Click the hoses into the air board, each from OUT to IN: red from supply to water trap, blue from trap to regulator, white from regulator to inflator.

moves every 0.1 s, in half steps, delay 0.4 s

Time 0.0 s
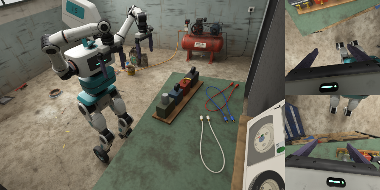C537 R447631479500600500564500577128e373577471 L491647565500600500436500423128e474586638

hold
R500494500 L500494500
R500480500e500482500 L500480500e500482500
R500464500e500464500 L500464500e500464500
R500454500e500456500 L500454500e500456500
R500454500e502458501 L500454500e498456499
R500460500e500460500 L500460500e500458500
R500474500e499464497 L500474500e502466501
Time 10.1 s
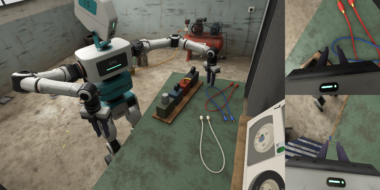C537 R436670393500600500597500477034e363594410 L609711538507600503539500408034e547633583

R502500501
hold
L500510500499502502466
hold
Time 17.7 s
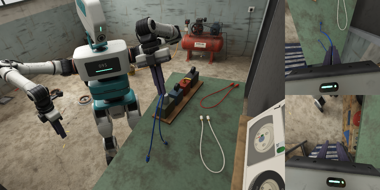C537 R380670399500600500579500439034e321594444 L507618395516593466597479486005e529585478

L425562471500484513500
L427566472501488512500
L432570476504490511500e465520466
L433574479504490511500
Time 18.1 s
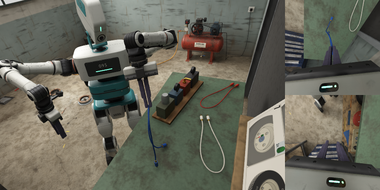C537 R380670399500600500579500439034e321594444 L491629388510594468599491506005e523588470

L435576482504490511500
L438578486504492511500
L440580487505494509500
L443582486505496509500
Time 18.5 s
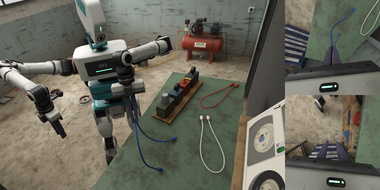C537 R380670399500600500579500439034e321594444 L476644383505596471599499515005e515593462

L444584487504496506500
L445584489502498505500
L445586489
L447586490501500503500
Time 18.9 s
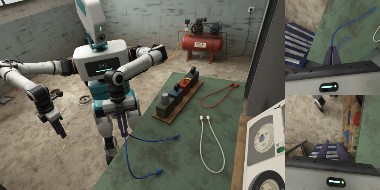C537 R380670399500600500579500439034e321594444 L462662380500597475598505521005e508601456

L451588492502500501500
L452588493502502501500
L454588494502502501500
L456586494503502499500
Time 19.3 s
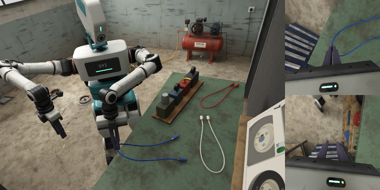C537 R380670399500600500579500439034e321594444 L450681377498597477597507522005e500611450

L462578495501504498500
L469566496
L477552498500502500500
L483538498501502498500
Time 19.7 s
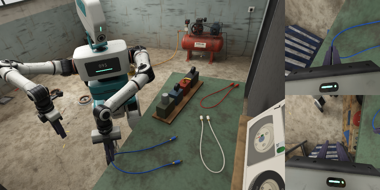C537 R380670399500600500579500439034e321594444 L440700376498598479598507521005e489623447

L490520497
hold
hold
hold
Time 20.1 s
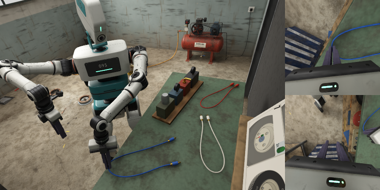C537 R380670399500600500579500439034e321594444 L435712375498598480598506519005e481630447

hold
L500500500500500500529
hold
hold
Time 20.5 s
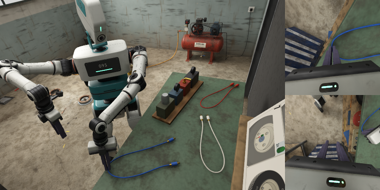C537 R380670399500600500579500439034e321594444 L434713375499598480598505519005e480631447

hold
hold
hold
R502500501 L502494501
R508500502 L504470502501500494500
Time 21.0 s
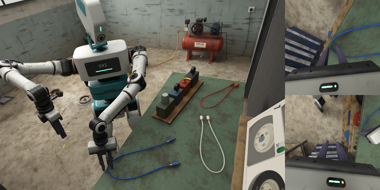C537 R380670399500600500579500439034e321594444 L434713375499598480598505519034e480631447

R518500504 L507442503503500490500
R524500505 L518422518503498493500
R526500506 L534416532505496498500
R531500506 L551424547508494502500
R532500507 L563438559510494503500
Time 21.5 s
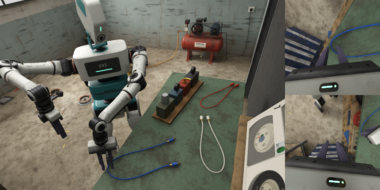C537 R381670399500600500579500439034e322594444 L435709375501598480598502519034e479627447

R534500507 L571452565512492503500e593452524
R537498507 L574458569512492503500e590460530
R537500507 L575460571513492502500
R534500507 L575462571514492502500
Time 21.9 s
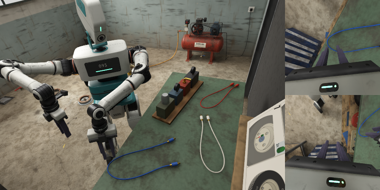C537 R388670400500600500579500439034e326593441 L443692383503599484598500522034e495615449

R530500508 L575462571513492504500
R529500505 L575462571512492503500
R527500504 L572462568512492503500
R524500505e520490496 L567466563510492503500
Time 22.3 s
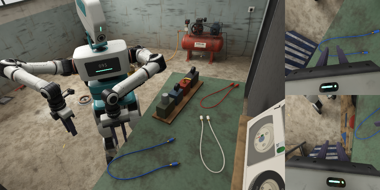C537 R395670402500600500579500439034e332591439 L459682398502600491596500528034e515608456

R522500506 L556470554508494502500
R518498504 L544476543506498501500
R511500501 L525488526
hold
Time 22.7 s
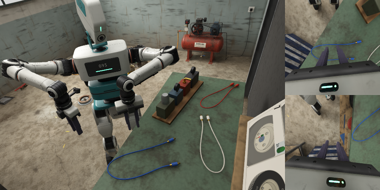C537 R402670403500600500579500439034e336590437 L475674413499600498594501534034e531604468

hold
hold
B500500501
B500500510
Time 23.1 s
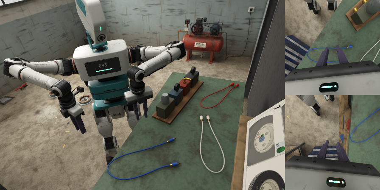C537 R405670404500600500579500439034e339589437 L483670420499600501594501535034e536604473

B500500525
L502500501500498500500 B500500541
R504498502 L504500502 B500500554
B500500562
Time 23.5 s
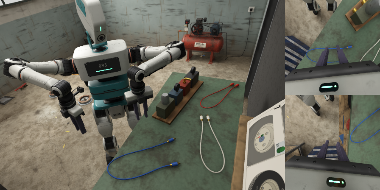C537 R405670404500600500579500439034e339589436 L483670420499600502594500535034e537604474

R502500501 L502500501 B500500565
B500500561
B500500553
B500500540
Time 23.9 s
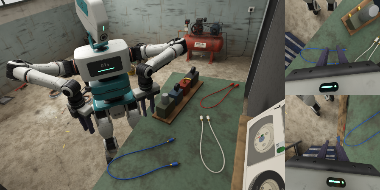C537 R422670403500600500587500450034e354589424 L497670430499600502587500549034e543604493

R498500499 L498500499 B500500523
hold
R496500498 L497500496
hold
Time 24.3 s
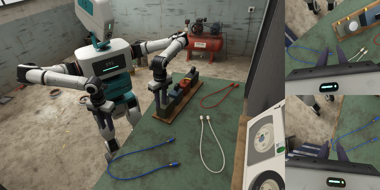C537 R443670405500600500594500466034e372589415 L513670445498600501578501563034e547604513

hold
hold
R493500497500502500500 L526500515
R486500491 L551500531
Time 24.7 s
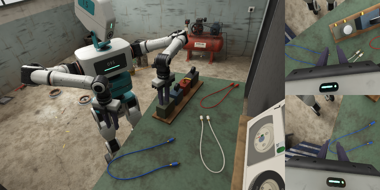C537 R446670405500600500595500469034e372589414 L514670447498600501576500565034e547604514

R483500490500504500500 L573502546
R481500489500506500500 L584504551
R477500487500508500500 L589508554
R476500486500508500500 L589514554503500499500
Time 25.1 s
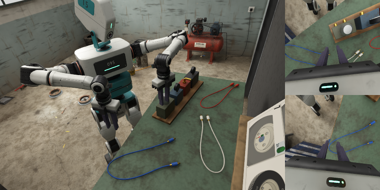C537 R445670405500600500595500468034e371590414 L518670449499600501576500565034e549605519

R474500485500508500500 L589520554
R473500483500510500500 L588526553e509518560
R471500482500512500500 L586532552e506518556
R471500482499512502500 L584538551e504522546
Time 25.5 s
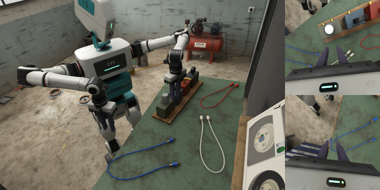C537 R440670402500600500593500463034e366590414 L537671460498600501576501565034e554609535

R474500485499510502500 L580548550502500501500e502524541
R476500484500508500500 L578554546
R478500485500508500500 L575558543
R477500487500508500500 L571562541
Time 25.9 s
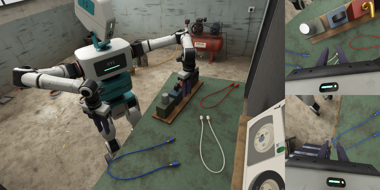C537 R434670398500600500590500456034e361591415 L556677472498600502576500565034e556614547

R481500489500506500500 L561562534
R483500490500504500500 L549558523
R483500490499504502500e491496505 L531552510
R485500490 L514542502
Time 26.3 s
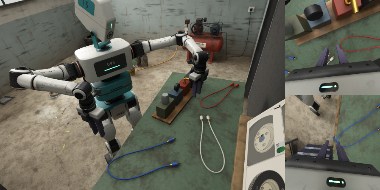C537 R429670395500600500587500450034e357593415 L573690482497600503576500565034e556619553

R491500496500502500500 L505524498
hold
hold
L500498500500498500500
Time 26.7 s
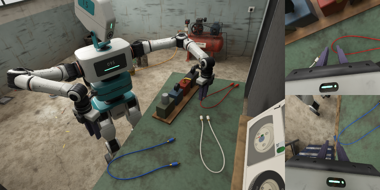C537 R425670393500600500585500447034e354593416 L582702486497600503576500565034e556623553

hold
L501502498
L503520490
L504538482
